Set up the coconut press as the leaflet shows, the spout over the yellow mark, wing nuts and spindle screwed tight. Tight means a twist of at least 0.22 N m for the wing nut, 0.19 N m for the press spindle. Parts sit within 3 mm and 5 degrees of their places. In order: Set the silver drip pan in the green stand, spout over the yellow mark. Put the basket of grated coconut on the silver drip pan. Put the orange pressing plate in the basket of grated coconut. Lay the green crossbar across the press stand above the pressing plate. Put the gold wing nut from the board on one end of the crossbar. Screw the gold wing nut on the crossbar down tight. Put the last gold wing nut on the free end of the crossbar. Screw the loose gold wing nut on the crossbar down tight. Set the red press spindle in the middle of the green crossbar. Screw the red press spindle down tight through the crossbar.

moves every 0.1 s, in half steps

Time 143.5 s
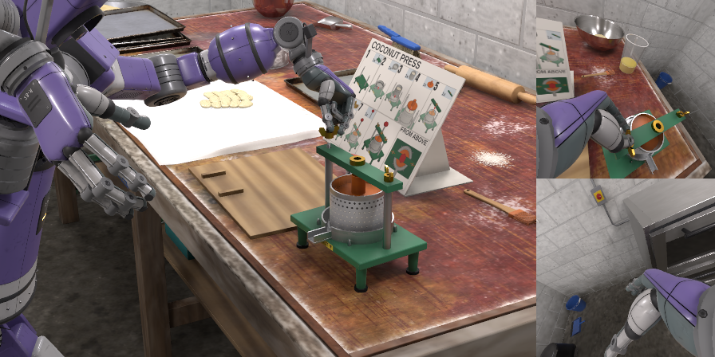C524 R463590470573561529509534406096t515488623i521606624m504606625r487607622e359589478 L531658672491566425411462477001t515465624i516443626m507455562r490456556e441640700

L500504500
L500510500
L500514500503498501500
L500514500
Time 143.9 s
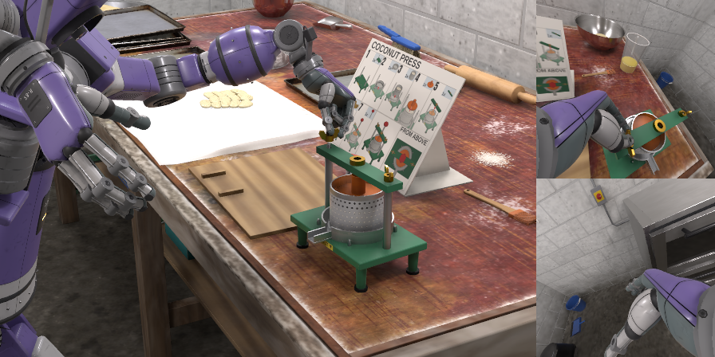C524 R463590470573561529509534406096t515488623i521606624m504606625r487607622e359589478 L531660672492567426411462476001t515465624i516443626m507455562r490456556e441640700

L500512500
L502510499t501489496
hold
L501502497
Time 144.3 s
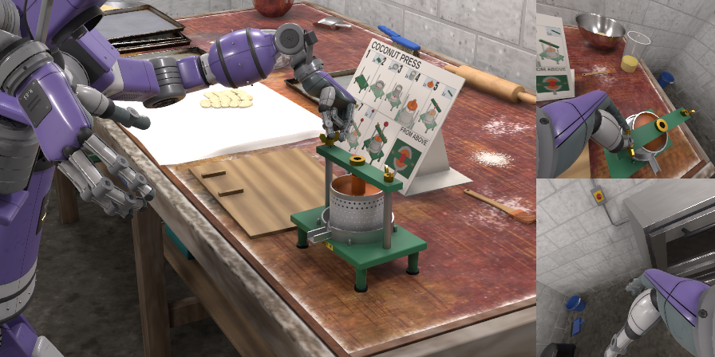C524 R463590470573561529509534406096t515488623i521606624m504606625r487607622e359589478 L531662672491567426411462475001t514464624i516442626m507455562r490456556e440641700

L499502498
L497504499
L496504501
Lt501489496i502512496
